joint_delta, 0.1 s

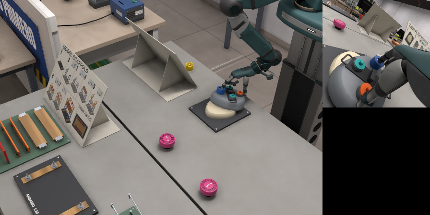R joints 27 98 128 -101 12, 317 -108 89, 35 -4 -94, 76 -58 30, 71, tips 15 -15 122, 15 99 124, 6 44 74. Torso joints 923. Base. Camera 1435 915 1269, -43 -62 -66, -82 57 0

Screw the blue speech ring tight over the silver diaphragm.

R500500500500500485t500508503i500492502m500500499 B500500500
